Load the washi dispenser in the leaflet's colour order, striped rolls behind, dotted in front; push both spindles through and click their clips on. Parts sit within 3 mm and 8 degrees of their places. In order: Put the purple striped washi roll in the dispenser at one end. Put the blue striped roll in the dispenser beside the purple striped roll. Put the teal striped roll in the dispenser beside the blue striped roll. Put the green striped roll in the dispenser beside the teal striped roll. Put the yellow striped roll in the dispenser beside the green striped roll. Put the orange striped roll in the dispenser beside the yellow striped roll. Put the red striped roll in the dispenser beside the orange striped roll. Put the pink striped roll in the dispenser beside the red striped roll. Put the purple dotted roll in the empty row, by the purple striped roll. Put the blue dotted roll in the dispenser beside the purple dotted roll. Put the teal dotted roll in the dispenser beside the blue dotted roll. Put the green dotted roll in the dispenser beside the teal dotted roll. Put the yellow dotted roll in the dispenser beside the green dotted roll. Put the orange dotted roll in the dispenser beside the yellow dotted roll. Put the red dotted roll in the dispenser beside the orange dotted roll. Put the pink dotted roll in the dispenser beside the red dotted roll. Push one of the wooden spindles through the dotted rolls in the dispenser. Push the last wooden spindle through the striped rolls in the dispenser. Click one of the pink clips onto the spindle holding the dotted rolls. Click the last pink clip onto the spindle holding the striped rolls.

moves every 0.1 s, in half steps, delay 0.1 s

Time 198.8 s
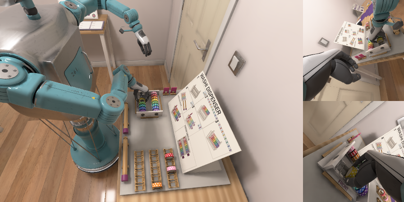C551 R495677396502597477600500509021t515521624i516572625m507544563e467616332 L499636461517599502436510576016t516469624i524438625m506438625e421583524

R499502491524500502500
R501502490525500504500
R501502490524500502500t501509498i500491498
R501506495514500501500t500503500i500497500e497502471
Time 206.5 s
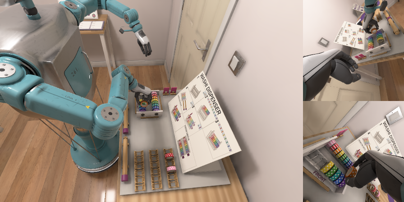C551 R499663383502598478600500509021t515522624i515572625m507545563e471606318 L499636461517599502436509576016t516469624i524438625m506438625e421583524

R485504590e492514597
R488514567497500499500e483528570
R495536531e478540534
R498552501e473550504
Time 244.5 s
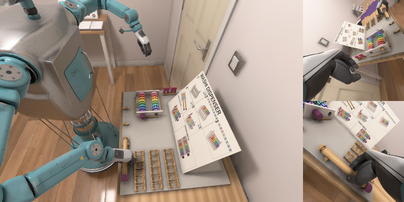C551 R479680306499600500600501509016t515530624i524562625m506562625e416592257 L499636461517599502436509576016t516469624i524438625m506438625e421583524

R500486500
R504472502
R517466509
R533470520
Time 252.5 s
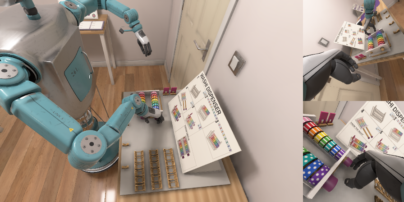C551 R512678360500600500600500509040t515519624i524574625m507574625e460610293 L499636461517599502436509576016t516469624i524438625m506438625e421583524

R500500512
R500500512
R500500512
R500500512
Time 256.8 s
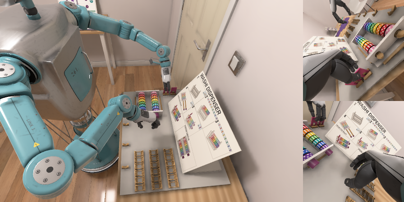C551 R504657340500600500600500509040t515519624i523575626m507574625e448596273 L534670419521598502491500600012t516467624i524439625m506440626e467609480

Lt499495500i500504500m500505500
Lt499496500i500504500m500505500
Li500504500m500503500
Lt500500499i500505500m500500499
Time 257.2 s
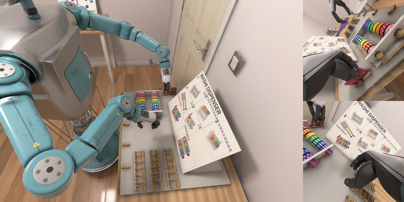C551 R504657340500600500600500509040t515519624i523575626m507574625e448596273 L534671419521598502491500600002t515462625i524445625m506446626e467609480

Lt500497499i500501500m500502499
L500498500t501489497i499502499m500505498
L500486500t502482494i498505497m500509496
L500470500t502478491i498508496m499511494
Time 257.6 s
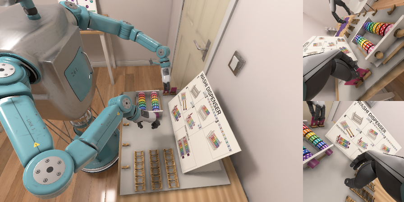C551 R504657340500600500600500509040t515519624i523575626m507574625e448596273 L534670419521598502491500600000t515461625i524445626m506446626e467609480

L496452500t502480492i498509496
L484442500
L459456501493500500500
L433476500487500498500
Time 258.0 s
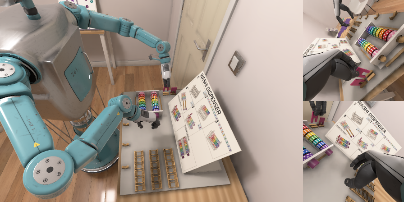C551 R504657340500600500600500509040t515519624i523575626m507574625e448596273 L532660419521598501491501600000t515460624i523445625m506447625e465605487

L410494501484500500500e448504570
L401500500482500501500
L396502500481500499500
L399502501483500498500
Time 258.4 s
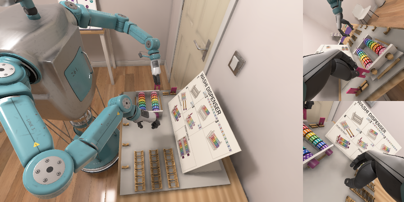C551 R504657340500600500600500509040t515519624i523575626m507574625e448596273 L513659418522597490491512599000t515460624i523445625m506447625e453606501

L411504499488500500500
L429506493494500501500
L451506492
L469504495498502501500
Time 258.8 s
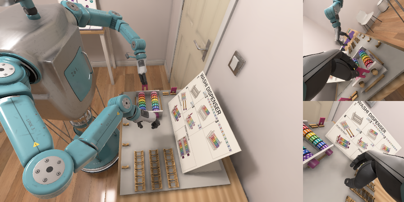C551 R504657340500600500600500509040t515519624i523575626m507574625e448596273 L496659417523596483490519598000t515460624i523445625m506447625e445607508

L485502497
hold
hold
hold
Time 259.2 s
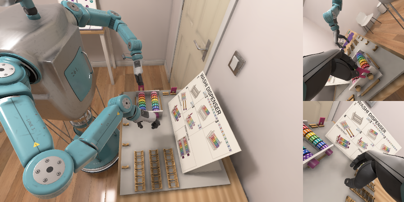C551 R504657340500600500600500509040t515519624i523575626m507574625e448596273 L493660417523596482491520598000t515460624i523445625m506447625e444607508

L501502497500504500500
L501504495502512499500
L502504492503512498500
L503504489t501481492m500510495
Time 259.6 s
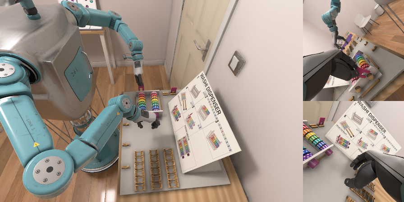C551 R504657340500600500600500509040t515519624i523575626m507574625e448596273 L493660416522596482497519598000t515460624i523445625m506447625e445607507

L499506491
L500508496
L499510498
L500512500
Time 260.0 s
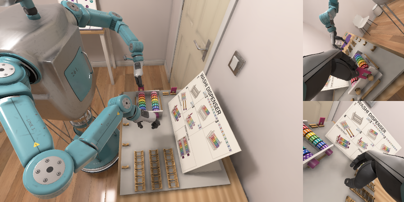C551 R504657340500600500600500509040t515519624i523575626m507574625e448596273 L493662415522596483498518598000t515459624i523445625m508446626e446608506

L502512499503500501500
L501512497504500500500
L501512497507500500500
L499512498507500500500
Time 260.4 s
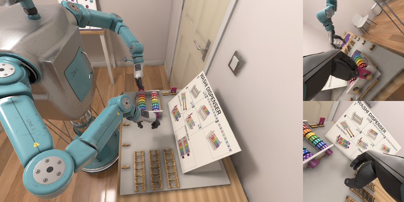C551 R504657340500600500600500509040t515519624i523575626m507574625e448596273 L493665415522596486498515599000t515459624i523445625m508446626e447609505

L501510497507500500500e512496493
L501512497507500500500
L501510497507500500500
L499512498507500500500
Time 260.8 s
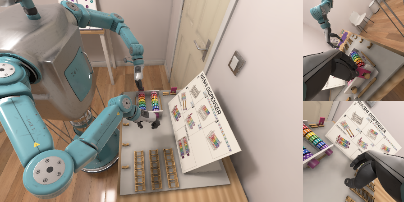C551 R504657340500600500600500509040t515519624i523575626m507574625e448596273 L493667414522597491498510599000t515459624i523445625m508446626e449609503

L500512500507500500500
L500512500
L500512500
L498514501
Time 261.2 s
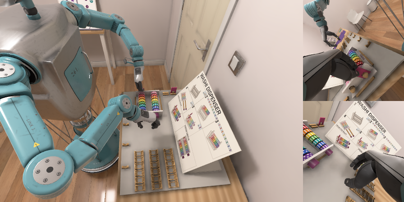C551 R504657340500600500600500509040t515519624i523575626m507574625e448596273 L494669414522597493498507600000t515459624i523446625m508446626e450610502

L498518501t501482493m498511494
L498522501
L498526501
L500500500500500500500t502480492m498510495
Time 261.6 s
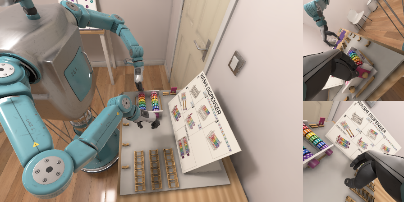C551 R504657340500600500600500509040t515519624i523575626m507574625e448596273 L494669414522597493498508600000t515460624i523446625m507447625e450610502

L500500500501500502500
hold
L500502500
hold
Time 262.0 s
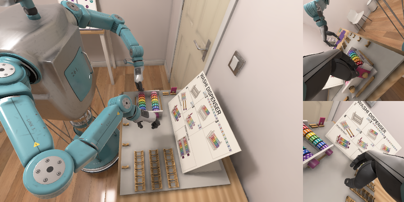C551 R504657340500600500600500509040t515519624i523575626m507574625e448596273 L494669414522597493498507600000t515460624i523446625m507447625e450610502

hold
L500498500501500502500
L500496500
L499496498
hold
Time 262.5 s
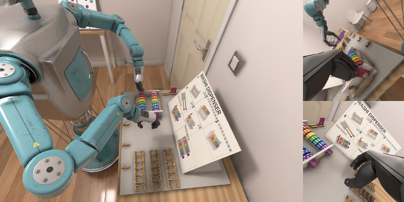C551 R504657340500600500600500509040t515519624i523575626m507574625e448596273 L494669414521598494498507600000t515460624i523446625m507447625e450610502

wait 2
Lt501490497i499504499m499505498
L500498500t500499500i500500501m500501500
Lt500501500i500499500m500499500
Lt500501499i500498499m500498499
Lt500501499i500498499m500498499
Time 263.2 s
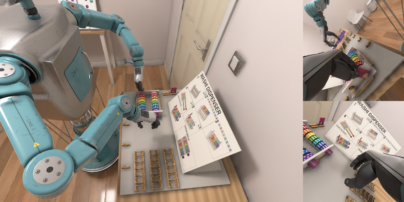C551 R504657340500600500600500509040t515519624i523575626m507574625e448596273 L493668414521598494498507600003t515462625i523444625m507445626e450610502

Lt500502500i500497500m500497500
L500502500t500507500i500493500m500492500
Lt500506500i500495500
Lm500496500
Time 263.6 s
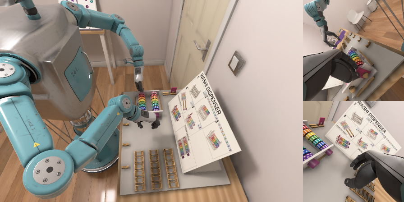C551 R504657340500600500600500509040t515519624i523575626m507574625e448596273 L494669414521598494498507600014t515468624i523438625m507438625e450610502

hold
L500500500
L500498500
L500490500i501500500
L501476502
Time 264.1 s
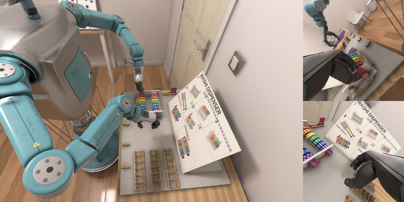C551 R504657340500600500600500509040t515519624i523575626m507574625e448596273 L493668414521598494498507600017t515469624i523438625m507437625e450610502

L509466504
L525462504502500499500
L550470506503500501500
L578486507503498501500
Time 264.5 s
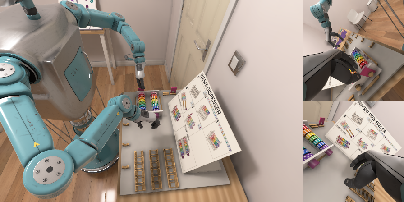C551 R504657340500600500600500509040t515519624i523575626m507574625e448596273 L499661415521598495497506600017t515469624i524438625m507437625e453607501

L596496509503496501500
L602500508504496500500
L602498508504496500500
L603500509504496500500
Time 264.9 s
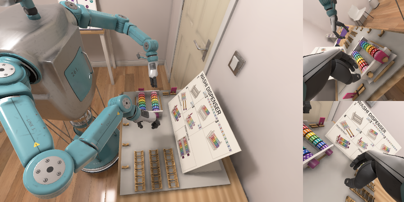C551 R504657340500600500600500509040t515519624i523575626m507574625e448596273 L520660417520598498495503600017t515469624i524438625m507437625e461606492

L603500509504496500500
L600500509504496500500e547484426
L590504508504496500500e542484425
L571512507503496498500
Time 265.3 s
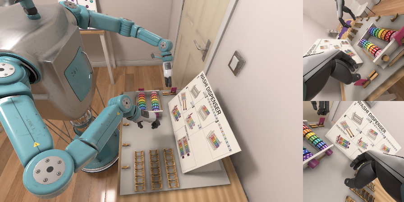C551 R504657340500600500600500509040t515519624i523575626m507574625e448596273 L540660419520598500493501600017t515469624i524438625m507437625e471604477

L544520504503498498500
L523522503
L508518502
L501510502
